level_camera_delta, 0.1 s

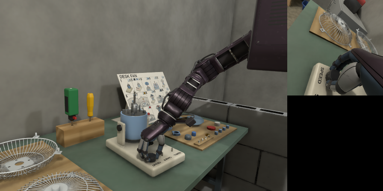R 39 312 572, 0 100 0, -92 0 -39, 21, tips 12 22 104, 20 54 105, 5 57 105, -9 36 47, -18 35 43. Base. Camera 363, 1 20 98, 100 -4 0

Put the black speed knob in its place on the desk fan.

R500500500500500500505t500497500i500504500m500504500r500500500l501499501 B500500500
